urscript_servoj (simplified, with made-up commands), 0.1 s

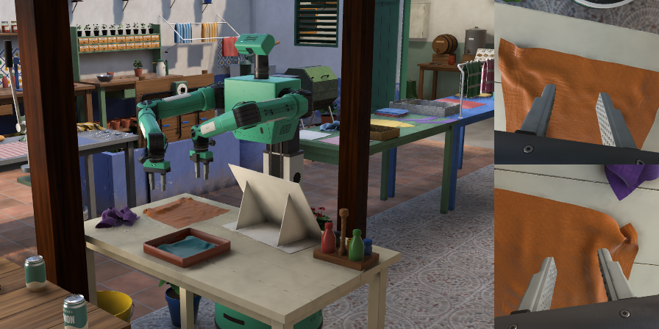R joints 82 22 -96 79 -95 80 42, 662 -89 134, -1 0 -100, 26 -97 0, 45. L joints 91 5 -109 110 84 -72 103, 401 -77 135, 0 1 -100, 4 100 1, 44. Torso joints 703. Base. Camera 2437 1947 887, -74 -63 -24, -65 76 -1
right: servoj([1.4394, 0.3914, -1.6759, 1.3755, -1.6597, 1.3954, 0.7381])
right: rq_move(151)
left: servoj([1.5917, 0.0845, -1.9108, 1.9137, 1.4695, -1.2541, 1.8059])
left: rq_move(153)
set_torso([0.703])
set_base([0.000, 0.000, 0.0000])

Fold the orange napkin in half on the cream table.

right: servoj([1.4418, 0.3503, -1.6667, 1.3494, -1.6570, 1.4068, 0.9039])
left: servoj([1.6078, 0.1295, -1.9169, 1.9541, 1.4711, -1.2519, 1.7986])
set_base([0.000, 0.000, -0.0001])
